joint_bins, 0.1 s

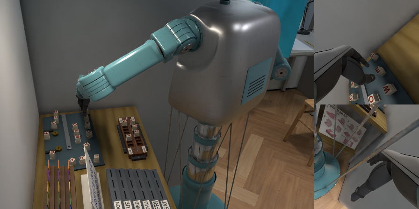R joints -32 29 -29 121 5 -49 -2, 161 -151 -5, -11 -10 -99, 76 63 -15, 96, tips 15 -12 123, 21 106 124, 4 106 125. L joints 36 61 -65 91 45 -29 17, 463 356 72, 4 9 -100, -92 39 0, 15, tips 15 -25 124, 15 -68 126, 6 -43 74. Torso joints 431. Base. Camera -578 987 869, 57 -63 -53, -71 -70 7

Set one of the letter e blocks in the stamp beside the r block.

128 128 128 128 128 128 128 255 128 128 128 128 128 128 128 128 128 126 126 129 128 124 128 131 39 128 128 128 128 128 128 128 128 128 128 128 128 128
